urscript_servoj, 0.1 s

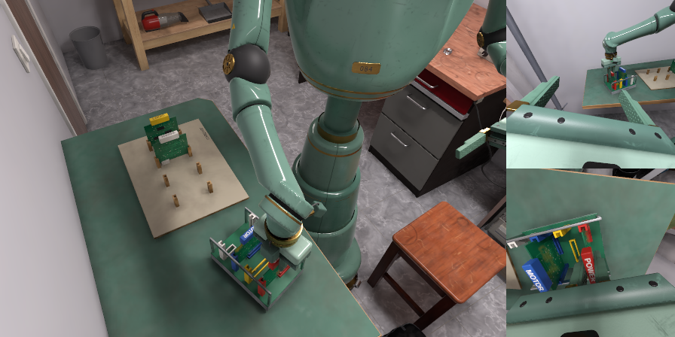R joints 39 5 -41 45 55 -91 88, 485 -148 115, 0 0 -100, 59 80 0, 13. L joints -24 19 15 113 120 -68 95, 337 229 323, 61 -78 -15, -76 -53 -37, 110. Torso joints 625. Base. Camera 821 -164 810, -64 -8 -76, -12 99 0
servoj([0.6797, 0.0837, -0.7074, 0.7884, 0.9616, -1.5832, 1.5302]) # right
rq_move(224) # right
servoj([-0.4195, 0.3356, 0.2591, 1.9720, 2.0989, -1.1890, 1.6591]) # left
rq_move(0) # left
set_torso([0.625])
set_base([0.000, 0.000, 0.0000])

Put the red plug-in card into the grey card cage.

servoj([0.6820, 0.0757, -0.7160, 0.7519, 0.9460, -1.5429, 1.5107]) # right
rq_move(255) # right
servoj([-0.4108, 0.3388, 0.2549, 1.9684, 2.0937, -1.1865, 1.6667]) # left
set_torso([0.624])
set_base([0.000, 0.000, 0.0001])
